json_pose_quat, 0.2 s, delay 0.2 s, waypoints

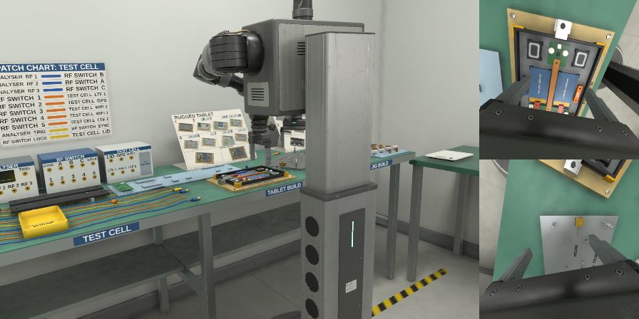R 467 -300 116, 0 0 -100, 76 65 0, 110. L 408 -60 87, 0 0 -100, -100 -1 0, 105. Base. Camera -914 798 434, 85 -49 -21, -50 -86 -4
{"right": {"position": [0.467, -0.300, 0.116], "rotation": [0.001, 0.419, 0.908, 0.001], "gripper": 0.110}, "left": {"position": [0.408, -0.060, 0.087], "rotation": [0.001, -0.712, 0.702, -0.001], "gripper": 0.105}, "base": [0.000, 0.000, 0.000]}

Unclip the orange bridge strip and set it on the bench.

{"right": {"position": [0.468, -0.300, 0.115], "rotation": [0.003, 0.421, 0.907, 0.002]}, "left": {"position": [0.418, -0.022, 0.053], "rotation": [0.001, -0.728, 0.686, -0.001], "gripper": 0.043}, "base": [0.000, 0.000, 0.001]}
